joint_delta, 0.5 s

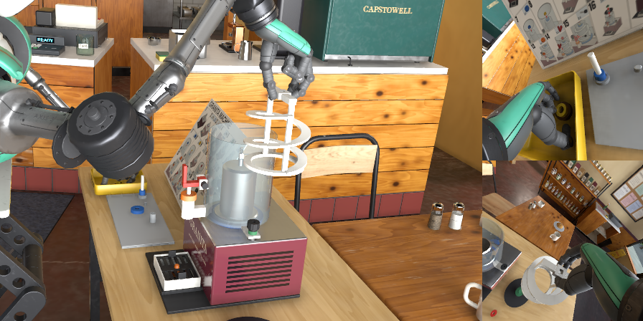R joints 91 52 -48 92 -112 100 -151, 533 -288 531, 0 0 -100, 100 1 0, 18, tips 15 32 124, 24 65 125, 6 65 125, -10 43 56, -22 41 51. L joints 5 83 -50 94 16 -26 90, 365 514 2, -1 0 -100, -90 -43 1, 35, tips 15 -13 108, 15 -82 108, 6 -44 74, -10 -41 63, -21 -39 59. Torso joints 334. Base. Camera 117 -1238 790, 32 88 -36, 95 -32 8

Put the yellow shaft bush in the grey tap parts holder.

R501499500500500501500486t503524491i498487496m499488495r500500500l500500500 L497507501508498499508491t501494499i501508499m500500497r500500499l501500498 B500500500
